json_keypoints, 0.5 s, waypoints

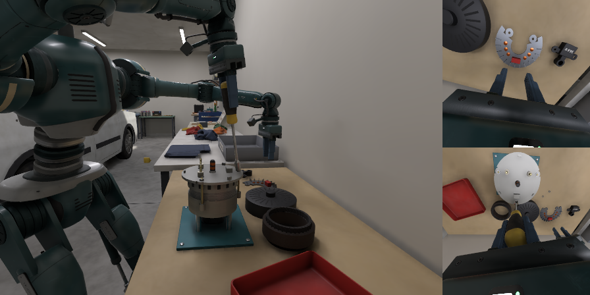R 484 18 333, 12 10 -99, -59 81 1, 29. L 574 338 134, 0 0 -100, -46 89 0, 38. Base. Camera 595 -518 327, -24 95 -19, 97 24 0
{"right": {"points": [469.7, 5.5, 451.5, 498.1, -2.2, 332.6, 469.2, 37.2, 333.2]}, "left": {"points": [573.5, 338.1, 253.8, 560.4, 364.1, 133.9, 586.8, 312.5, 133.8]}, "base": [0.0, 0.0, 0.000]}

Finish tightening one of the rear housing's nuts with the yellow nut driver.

{"right": {"points": [497.0, 25.9, 453.2, 503.1, 20.5, 333.0, 499.5, 40.2, 333.6]}, "left": {"points": [573.6, 338.5, 253.3, 560.5, 364.5, 133.4, 586.9, 312.9, 133.3]}}
